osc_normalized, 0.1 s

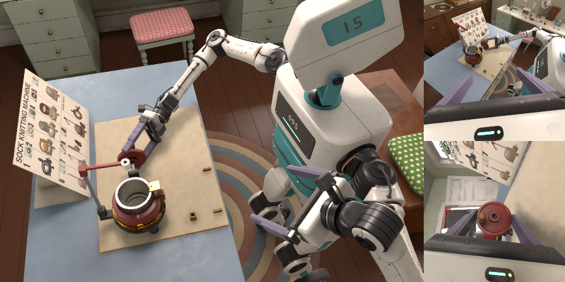R 600 -246 94, 75 65 -11, -17 3 -98, 98. L 338 228 430, 22 -73 -64, -86 -45 22, 128. Base. Camera 612 559 1161, -22 -57 -79, -93 38 -2

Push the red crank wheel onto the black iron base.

[0.001, 0.013, 0.001, 0.005, -0.004, 0.006, -0.38, 0.000, 0.000, 0.000, 0.000, 0.000, 0.000, -1.00, 0.000, 0.000, 0.000]
